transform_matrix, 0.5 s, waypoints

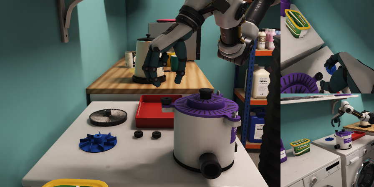R 539 -445 213, 0 0 -100, 62 -78 0, 40, tips 15 19 124, 24 74 125, 6 75 126, -10 40 66, -21 39 60. Base. Camera 1108 -275 354, -88 -38 -28, -38 92 -3
matrix: 0.784 0.621 -0.004 0.539 0.621 -0.784 0.000 -0.445 -0.003 -0.003 -1.000 0.213; gripper: 0.040; thumb: 0.015 0.019 0.124; index: 0.024 0.074 0.125; middle: 0.006 0.075 0.126; ring: -0.010 0.040 0.066; little: -0.021 0.039 0.060
base: 0.000 0.000 0.000

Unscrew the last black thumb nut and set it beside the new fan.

matrix: 0.784 0.621 -0.003 0.538 0.621 -0.784 0.001 -0.444 -0.002 -0.003 -1.000 0.178; index: 0.023 0.073 0.125; middle: 0.006 0.076 0.125; ring: -0.010 0.041 0.066
